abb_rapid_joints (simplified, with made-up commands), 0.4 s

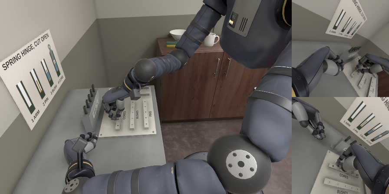R joints 31 0 -54 92 -12 -90 61, 532 38 56, 9 -1 -100, 98 -15 9, 0, tips 15 40 124, 16 53 126, 7 44 68, -10 41 60, -22 41 55. L joints 44 30 -51 46 135 -63 -26, 592 140 69, -37 -86 -34, -92 40 0, 0, tips 13 -39 123, 22 -48 125, 4 -49 125, -12 -51 122, -28 -53 110. Torso joints 789. Base. Camera 436 547 499, -4 -81 -58, -100 7 -3
T_ROB_R: MoveAbsJ [30.8,0.4,-54.3,92.0,-11.9,-89.9,61.2], v10, fine, tool0;
T_ROB_R: g_MoveTo 0.0;
T_ROB_R: Set_thumb [14.9,39.7,124.3];
T_ROB_R: Set_index [16.3,53.0,125.9];
T_ROB_R: Set_middle [6.6,43.6,67.9];
T_ROB_R: Set_ring [-9.6,41.2,60.2];
T_ROB_R: Set_little [-21.7,40.5,54.6];
T_ROB_L: MoveAbsJ [43.8,30.3,-50.9,46.0,135.3,-63.3,-25.8], v10, fine, tool0;
T_ROB_L: g_MoveTo 0.0;
T_ROB_L: Set_thumb [13.3,-39.5,123.3];
T_ROB_L: Set_index [21.7,-48.2,124.9];
T_ROB_L: Set_middle [3.8,-49.3,124.7];
T_ROB_L: Set_ring [-12.3,-50.9,121.8];
T_ROB_L: Set_little [-27.6,-53.1,109.6];
Set_torso [789.5];
Set_base [0.0,0.0,0.0];

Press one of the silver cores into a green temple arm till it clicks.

T_ROB_R: MoveAbsJ [44.3,-1.0,-51.9,88.5,-2.1,-95.3,58.3], v300, fine, tool0;
T_ROB_R: Set_thumb [15.8,45.7,122.5];
T_ROB_R: Set_index [17.3,47.1,124.0];
T_ROB_R: Set_middle [6.6,43.6,68.1];
T_ROB_R: Set_ring [-9.6,41.4,60.0];
T_ROB_R: Set_little [-21.3,40.2,54.9];
T_ROB_L: MoveAbsJ [43.8,30.3,-50.9,46.1,135.2,-63.2,-25.7], v10, fine, tool0;
T_ROB_L: Set_thumb [14.3,-42.2,122.8];
T_ROB_L: Set_index [22.2,-51.2,124.9];
T_ROB_L: Set_middle [3.9,-49.3,123.9];
T_ROB_L: Set_ring [-12.3,-51.2,121.7];
T_ROB_L: Set_little [-27.5,-53.5,109.6];
Set_base [0.1,0.0,0.0];
